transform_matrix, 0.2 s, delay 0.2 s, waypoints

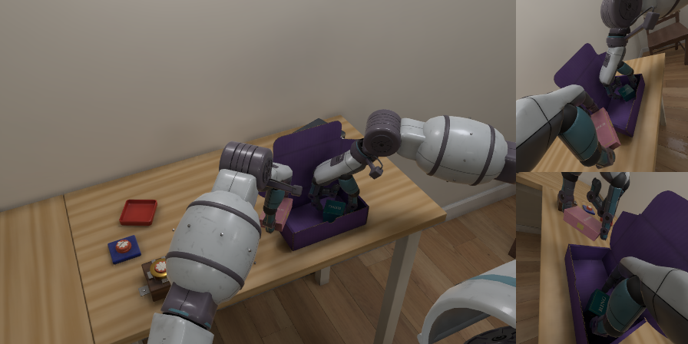R 738 -41 841, -7 -8 -99, 67 73 -11, 37, tips 21 18 153, 21 97 155, 8 54 92. L 709 137 924, 0 0 -100, -72 69 0, 55, tips 21 -12 153, 21 -120 156, 9 -55 79. Base. Camera -22 488 1716, 71 -30 -64, -41 -91 -3
right matrix: -0.737 0.672 -0.074 0.738 0.676 0.732 -0.079 -0.041 0.001 -0.108 -0.994 0.841; gripper: 0.037; thumb: 0.021 0.018 0.153; index: 0.021 0.097 0.155; middle: 0.008 0.054 0.092
left matrix: -0.689 -0.725 0.004 0.709 -0.725 0.689 0.001 0.137 -0.003 -0.002 -1.000 0.924; gripper: 0.055; thumb: 0.021 -0.012 0.153; index: 0.021 -0.120 0.156; middle: 0.009 -0.055 0.079
base: 0.000 0.000 0.000

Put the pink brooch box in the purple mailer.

right matrix: -0.906 0.420 0.044 0.738 0.413 0.904 -0.112 -0.041 -0.087 -0.083 -0.993 0.951; thumb: 0.021 0.019 0.153; middle: 0.009 0.054 0.092
left matrix: -0.689 -0.725 0.005 0.708 -0.725 0.689 0.001 0.136 -0.004 -0.003 -1.000 0.925; gripper: 0.040; thumb: 0.021 -0.025 0.153; index: 0.022 -0.110 0.158
